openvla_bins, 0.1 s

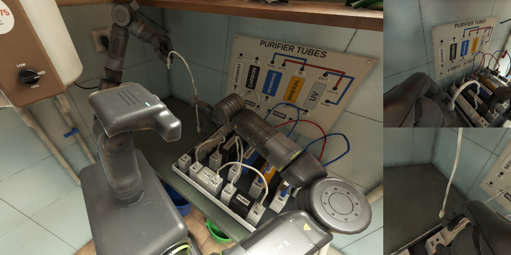R 45 10 691, -32 70 64, 13 -64 76, 31, tips 16 24 124, 24 70 125, 6 70 125, -10 40 66, -21 39 60. L -96 -273 696, 33 94 14, -84 35 -41, 2, tips 15 -35 125, 16 -59 127, 7 -45 63, -10 -44 56, -22 -42 51. Base. Camera 1569, 0 -76 -65

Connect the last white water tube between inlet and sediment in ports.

133 128 143 128 138 135 81 128 128 128 128 128 128 128 128 128 128 128 128 128 128 128 128 128 128 128 128 128 0 128 128 128 128 128 128 128 128 128 128 128 128 128 128 128 128 128 128
